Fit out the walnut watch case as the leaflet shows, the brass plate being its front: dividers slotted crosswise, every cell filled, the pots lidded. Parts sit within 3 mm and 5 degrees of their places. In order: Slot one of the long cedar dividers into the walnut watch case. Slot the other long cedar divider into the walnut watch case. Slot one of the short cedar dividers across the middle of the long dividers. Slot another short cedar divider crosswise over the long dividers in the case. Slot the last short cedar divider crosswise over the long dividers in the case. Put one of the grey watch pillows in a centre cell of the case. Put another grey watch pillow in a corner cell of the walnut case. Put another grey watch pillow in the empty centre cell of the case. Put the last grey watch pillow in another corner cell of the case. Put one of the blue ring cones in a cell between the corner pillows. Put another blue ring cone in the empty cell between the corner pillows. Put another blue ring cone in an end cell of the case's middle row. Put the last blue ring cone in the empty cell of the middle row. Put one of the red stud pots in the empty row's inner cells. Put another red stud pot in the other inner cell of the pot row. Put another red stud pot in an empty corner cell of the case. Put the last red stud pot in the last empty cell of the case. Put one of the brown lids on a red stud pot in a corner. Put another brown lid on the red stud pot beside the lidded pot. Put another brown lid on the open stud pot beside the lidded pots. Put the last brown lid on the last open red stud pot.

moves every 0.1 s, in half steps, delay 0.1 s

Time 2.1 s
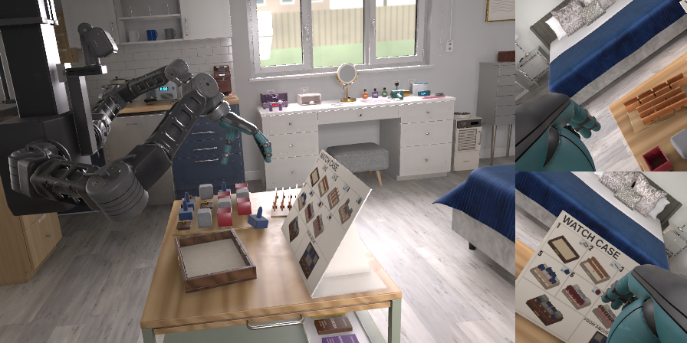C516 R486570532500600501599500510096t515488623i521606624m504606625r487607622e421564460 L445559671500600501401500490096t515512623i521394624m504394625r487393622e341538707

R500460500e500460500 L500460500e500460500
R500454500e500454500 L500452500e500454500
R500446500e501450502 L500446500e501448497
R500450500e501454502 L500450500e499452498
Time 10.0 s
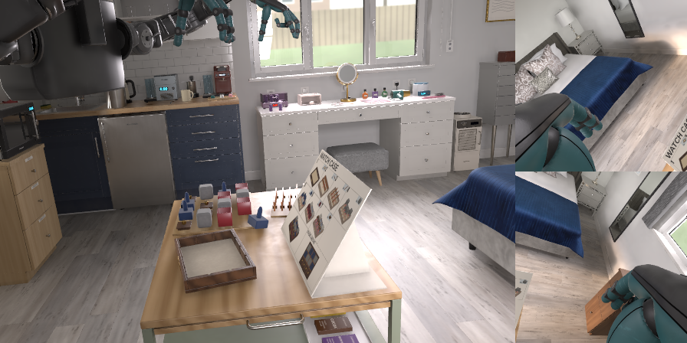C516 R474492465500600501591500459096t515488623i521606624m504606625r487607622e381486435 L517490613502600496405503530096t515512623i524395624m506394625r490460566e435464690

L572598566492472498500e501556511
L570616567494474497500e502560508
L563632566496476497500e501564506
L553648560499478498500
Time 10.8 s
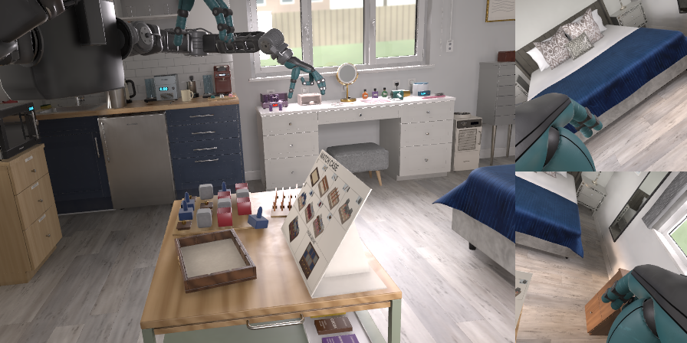C516 R474492465500600501591500459096t515488623i521606624m504606625r487607622e381486435 L540542637506599491400506500096t515512623i524395624m506394625r490460566e436489691

L495658503506500499500e508558485
L485650492507504501500e508556482
L480634484507508501500e507552480
L477618478505510502500e507546480
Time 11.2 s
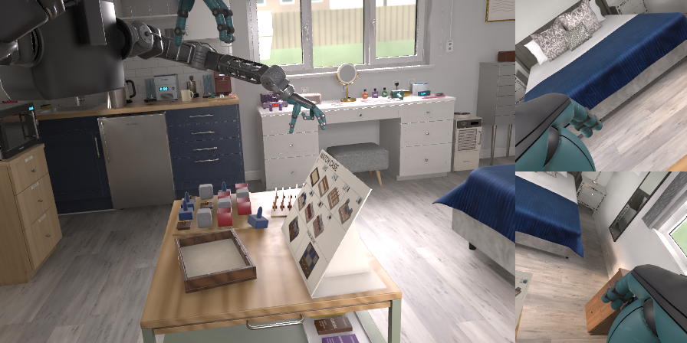C516 R473492465500600501591500459096t515488623i521606624m504606625r487607622e381486435 L539573638505600496400505500096t515512623i524395624m506394625r490460566e438501688

L476600477504510500500e507538483
L475580479504510500500e506528485
L481560481503508501500e505522488
L486542487503506501500e504516491
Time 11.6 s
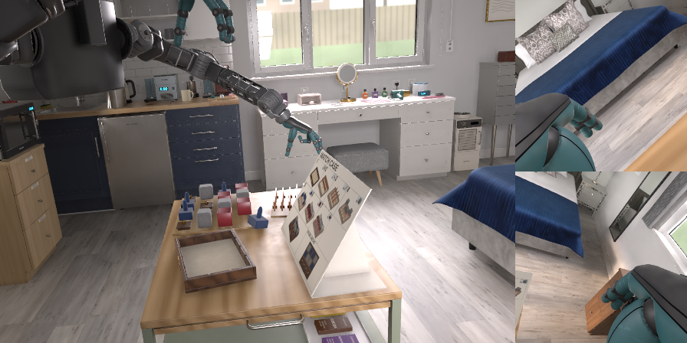C516 R473492465500600501591500459096t515488623i521606624m504606625r487607622e381486435 L534593634505600499400505507096t515512623i524395624m506394625r490460566e439509684

L493524492
hold
hold
hold
R493502479 L498506501t500492501i500511501m500508500
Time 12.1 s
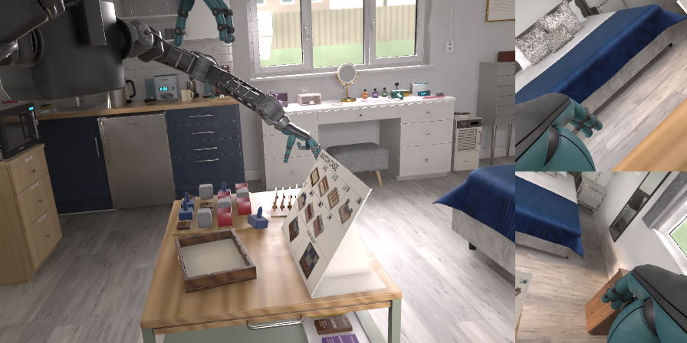C516 R473492465500600501591500459096t515488623i521606624m504606625r487607622e381486435 L533597633504600500400504509096t515512623i524395624m506394625r490460566e440512683

R484502454 L500514500t500488501i500515501m500512500
R473504426 L499520498t500488501i500514500m500512500
R469504410 L499518498t500488500i500511500m500512500
R466504400 L500516500t500487500i500512500m500512500
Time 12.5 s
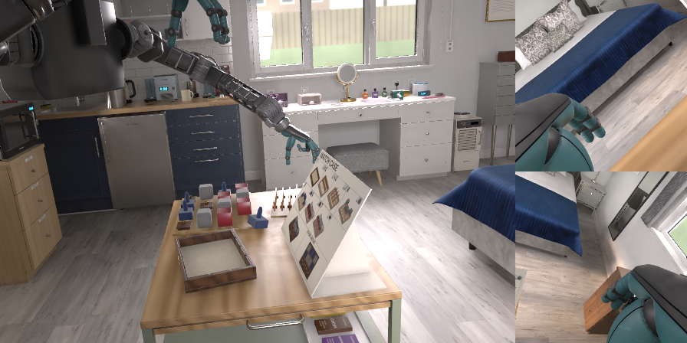C516 R471492457500600501591500459096t515488623i521606624m504606625r487607622e375487432 L533599633504600500400504509080t515501624i524409625m506405625r490460566e440513682

R466504400 L500518500t500487500i500513500m500512500
R464504401 L502518499t500488500i500512500m500512500
R464506401 L502518499t500489500i500512500m500512500
R465506398 L502522499t500490500i500512500m500512500
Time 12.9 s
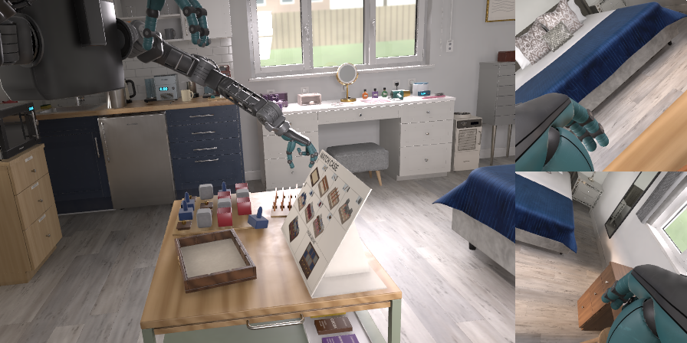C516 R463493437500600501591500459096t515488623i521606624m504606625r487607622e363487428 L533603633504600500400504509051t515487624i524423625m506419625r490460566e440515681

R466504400 L500526500t500491500i500512500m500512500
R466504400 L499528498t500491500i500506500m500512500
R467504406500500500500 L500528500t500490500i500505500m500505500
R472504424 L502528499t500494500m500505500
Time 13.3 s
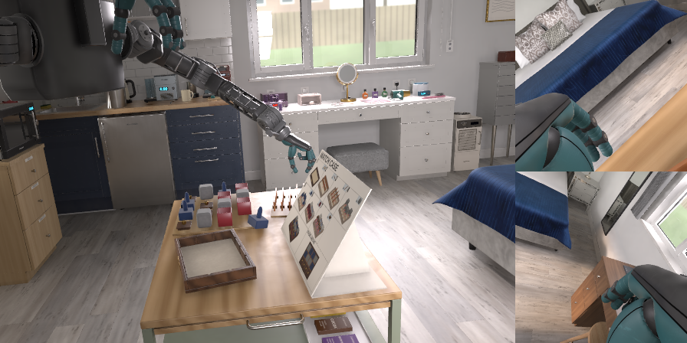C516 R456494416500600501591500459096t515488623i521606624m504606625r487607622e353487427 L533608633504600500400504509025t515476624i524437626m506434626r490460566e440519679

R481502444 L502530499t500496500
R491502471 L502528499t500499499i500502499m500502499
L500528500t501491497i499505498m500505498r500499498
R500500500 L501524502t500497499i500501499m500502499r500500499
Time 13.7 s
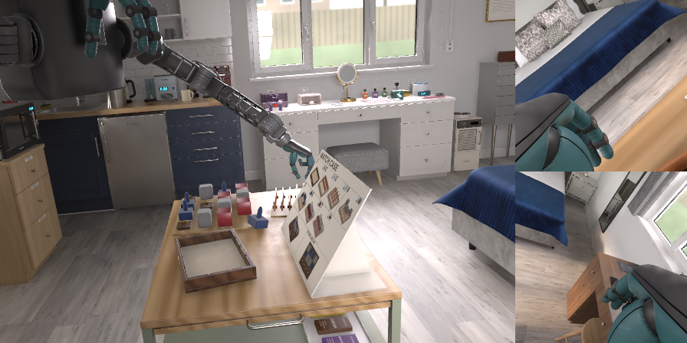C516 R452495404500600501591500459096t515488623i521606624m504606625r487607622e350487426 L533614633504600500400504509015t515469624i524439625m506438625r490460566e440522677

L500518500t500493498i499503499m500504499r500500498
L502514499t501489497i499505499m500505498r500500497
L502514499t501487496i499506499m500506498
L502516499t501491497r500500497
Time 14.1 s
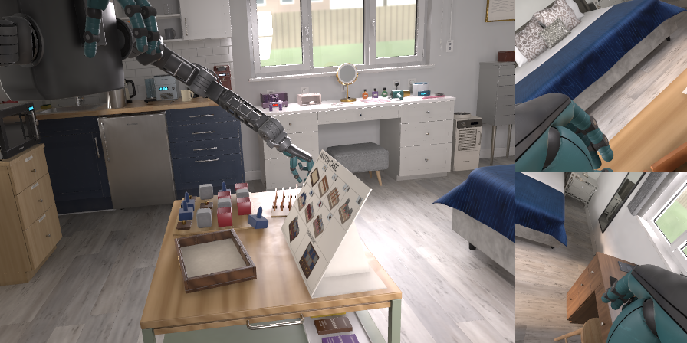C516 R452495404500600501591500459096t515488623i521606624m504606625r487607622e350487426 L533618633504600500400504509003t516461622i523443624m506443624r490460564e440525675

L500516500t499511504i501494502m500494503r500500503
L500514500499502498500t499512504
L501512502r500500504
L501510502500500500500
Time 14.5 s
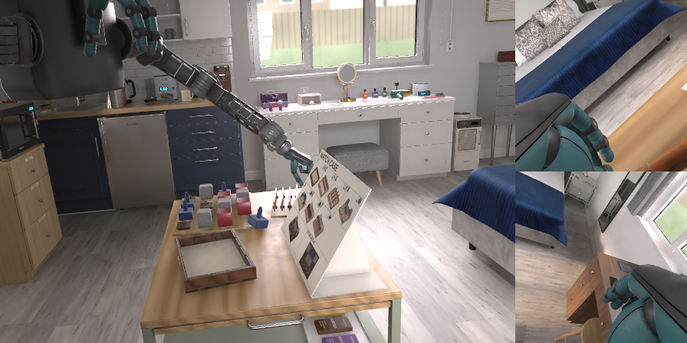C516 R452495404500600501591500459096t515488623i521606624m504606625r487607622e350487426 L533621633504600500400504509006t515463623i523442625m506441625r490460565e440527673

Li500499500
hold
hold
hold
L502518508500498500500
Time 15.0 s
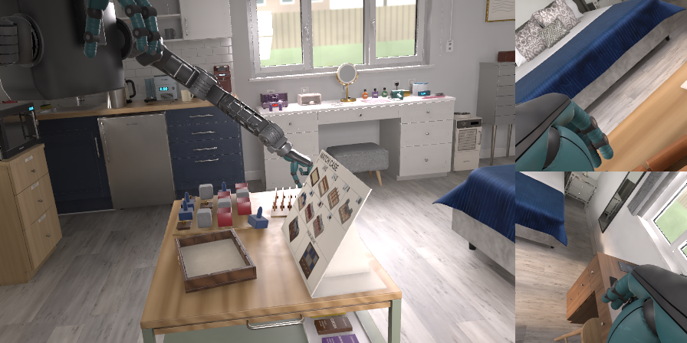C516 R452495404500600501591500459096t515488623i521606624m504606625r487607622e350487426 L534622633504600500400504509013t515467624i524439625m506439626r490460566e440528672

L506538515
L505548513500496500500
L504544507
L501540502
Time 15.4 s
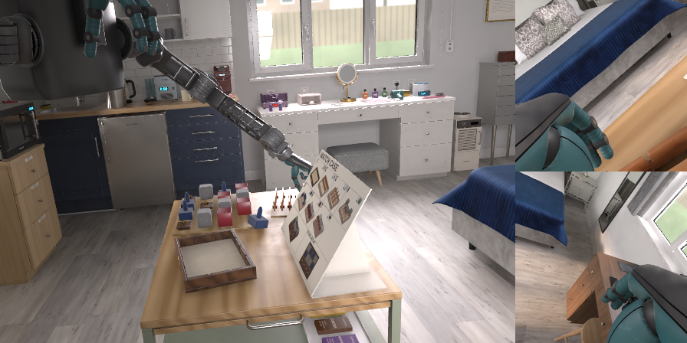C516 R452495404500600501591500459096t515488623i521606624m504606625r487607622e350487426 L534628636504600500400504507013t515467624i524439625m506439626r490460566e440531669

L501536502
L502522499
hold
hold
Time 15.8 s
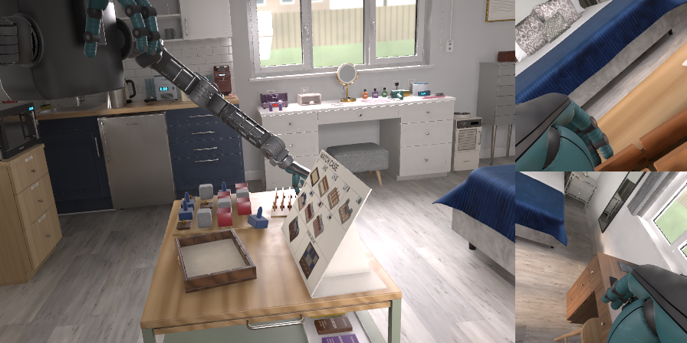C516 R452495404500600501591500459096t515488623i521606624m504606625r487607622e350487426 L534636636504600500400504507013t515467624i524439625m506439626r490460566e441535664

hold
hold
Lt500495500i500505500m500505500
hold
Lt500495500i500505500m500506500
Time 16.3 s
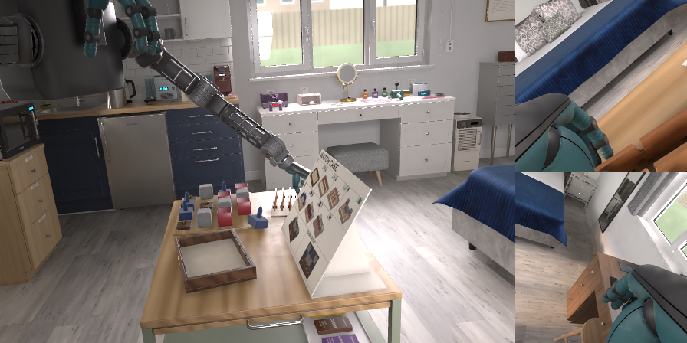C516 R452495404500600501591500459096t515488623i521606624m504606625r487607622e350487426 L534635636504600500400504507009t515465624i524441626m506441626r490460566e441535664

Lt500495500i500505500m500506500
Lt500501500i500505500m500506500
Lt500499500i500502500m500501499
Lt500493498i499502499m500502498r500500499
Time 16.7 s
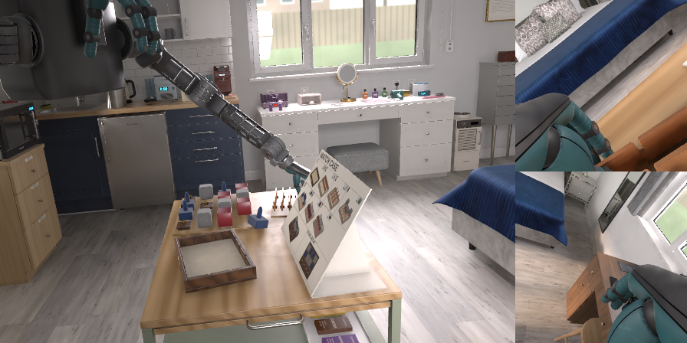C516 R452495404500600501591500459096t515488623i521606624m504606625r487607622e350487426 L535635636504600500400504507003t515464625i524446626m506447627r490460566e441535664

Lt501487495i499502498m500502497r500500497
Lt501486495i499504498m500505497
Lt501489496r500500497
L500486500t501489497i499506498m500507498r500500497
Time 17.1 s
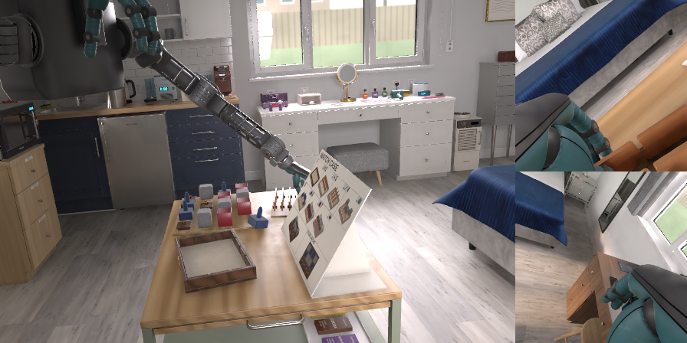C516 R452495404500600501591500459096t515488623i521606624m504606625r487607622e350487426 L534636636504600500400504507001t515461624i524445625m506446625r490460563e441535664

L500460500
L495430498500498500500m499506497r500500497e496456548
L485408492501496502500
L467408472501492502500t501488496r500499497
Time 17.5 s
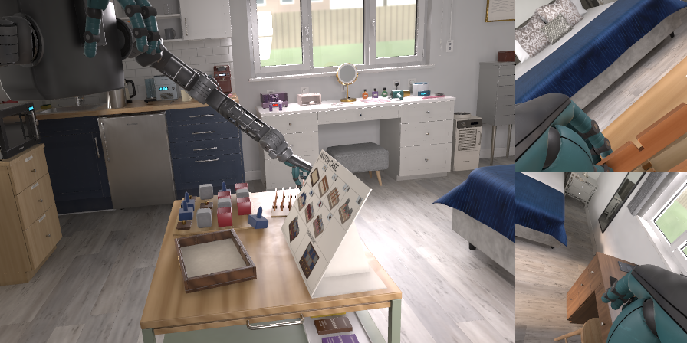C516 R452495404500600501591500459096t515488623i521606624m504606625r487607622e350487426 L534626636505600500400505506001t515462624i524446625m506446626r490460560e440531669

L445428448501492502500
L424458427501492502500
L417480418503492501500r500499498
L417494413503492501500
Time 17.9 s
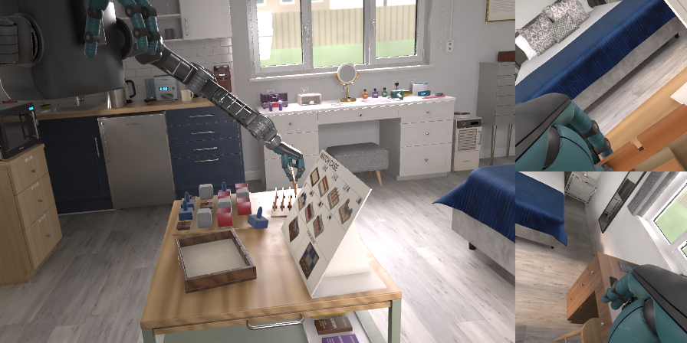C516 R452495404500600501591500459096t515488623i521606624m504606625r487607622e349487426 L522613625504600501400504500001t515462624i524446625m506446625r490459558e436524678

L420498407501492502500e488534482
L425498404501492502500r500499499e492540473
L430498401501494502500e493548463
L433498398503494501500e494556451
